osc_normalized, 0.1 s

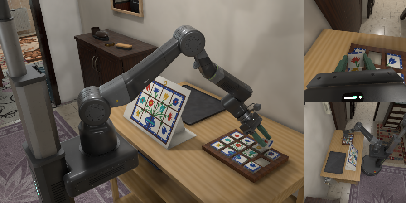R 688 -358 82, 26 -69 -68, -95 -31 -5, 49. Base. Camera -317 -1002 854, 49 75 -45, 82 -57 -6

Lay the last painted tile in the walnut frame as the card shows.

[-0.105, -0.067, -0.027, 0.015, 0.010, -0.116, 0.29, 0.000, 0.000, 0.000]
